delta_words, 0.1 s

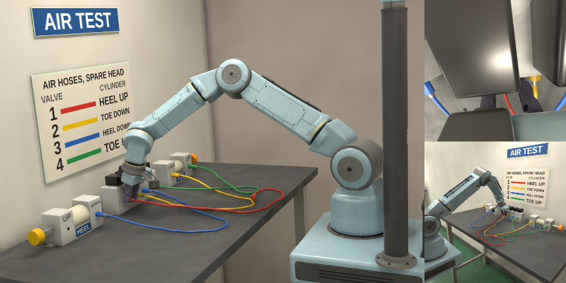R -288 478 1600, -29 95 11, 44 3 90, 27. Base. Camera 1346, -1 20 98, 100 7 0

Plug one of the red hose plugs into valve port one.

R left 1 near 2 tipaway 0 B500500500
